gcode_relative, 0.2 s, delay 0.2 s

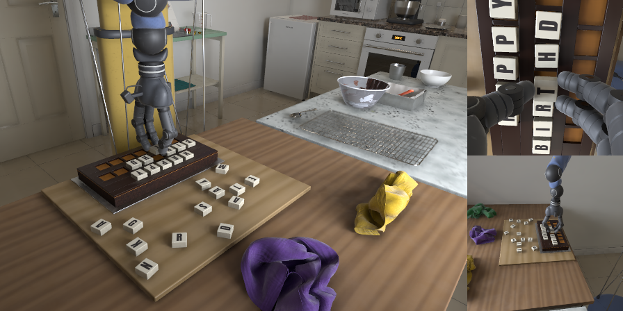R 587 -278 83, 1 0 -100, -99 -17 -1, 24, tips 0 -23 177, 15 23 178, -15 24 178. Base. Camera 1334 -626 475, -69 56 -46, 61 79 4

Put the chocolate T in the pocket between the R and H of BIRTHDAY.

G91 G1 X0.2 Y-0.9 Z-5.8 A0.0 B0.0 C0.2 S9.2
